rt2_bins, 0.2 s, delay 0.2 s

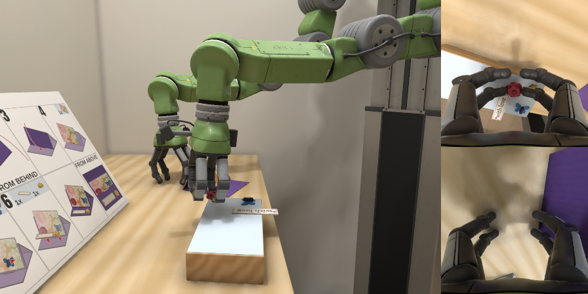R 564 -217 17, -5 7 -100, -63 77 8, 60, tips 18 -38 146, 18 38 146, -18 38 146, -18 -38 146. L 599 115 67, 9 -5 -99, -19 -98 4, 11, tips 18 15 128, 18 -13 127, -18 -20 130, -18 20 130. Base. Camera 807 667 274, -39 -90 -18, -92 40 -1

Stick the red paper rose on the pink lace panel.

0 128 128 128 128 128 128 134 128 128 128 128 128 128 128 128 128 128 128 128 117 105 133 110 108 121 231 128 128 128 128 128 128 128 128 128 128 128 128 128 128 128
